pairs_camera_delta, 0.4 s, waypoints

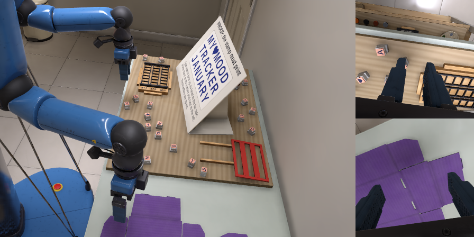R -127 204 820, -12 73 67, 21 -64 74, 94. L -197 -166 1224, -5 74 67, 8 -67 74, 28. Base. Camera 839, 12 -73 -67

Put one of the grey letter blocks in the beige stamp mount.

R: position x=+1 y=-1 z=-1 rotation rx=-0.3 ry=-0.2 rz=+0.0 | L: position x=+4 y=+82 z=-78 rotation rx=-8.5 ry=+33.4 rz=+20.7 | base forward=+0 left=+0 turn_left=+0.0
